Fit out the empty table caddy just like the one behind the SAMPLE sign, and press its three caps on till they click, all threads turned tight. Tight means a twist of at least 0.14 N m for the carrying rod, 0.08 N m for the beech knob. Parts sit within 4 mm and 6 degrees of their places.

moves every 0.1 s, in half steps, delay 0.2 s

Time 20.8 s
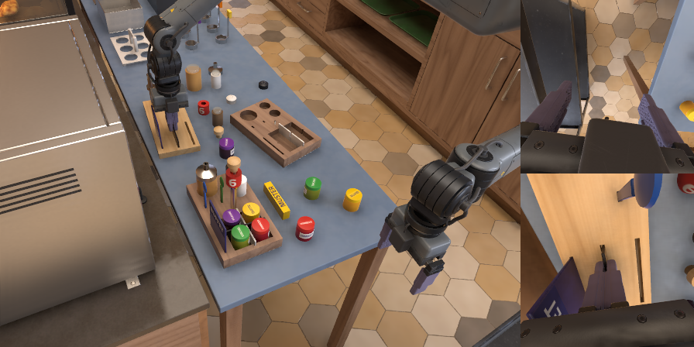C546 R444703497499600500594501535003e498586518 L572669361500600500462500592094e647620412

R512442498499490498500
R535450496499476498500
R564468493500458500500
R592486489500440500500e512470566
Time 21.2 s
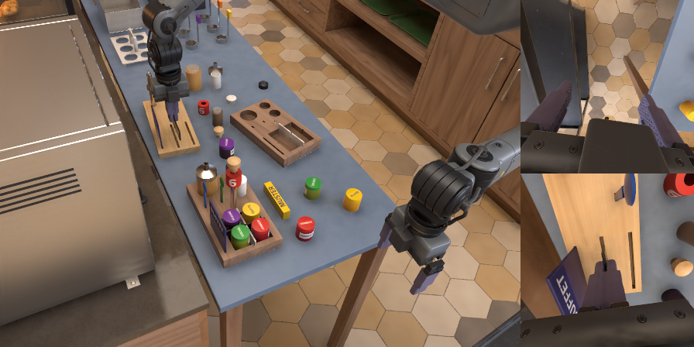C546 R445692497499600500592501540003e497581527 L572669361500600500462500592094e647620412

R610496487499428498500
R618500486501424497500
R618502486500424500500
R618502486500422500500
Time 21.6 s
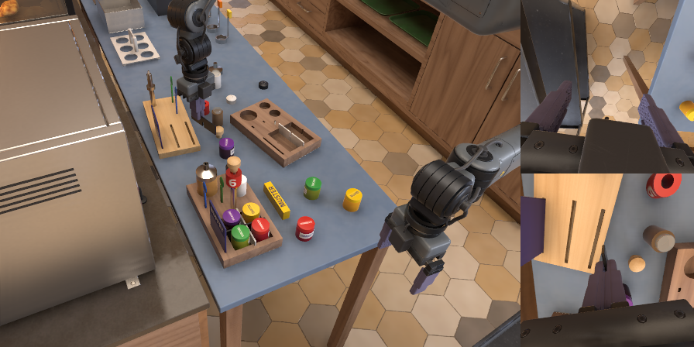C546 R466689495499600500563500578003e499574541 L572669361500600500462500592094e647620412

R617500488499422498500
R617500486499424498500
R618500486499424498500
R618500486500422500500e501504497
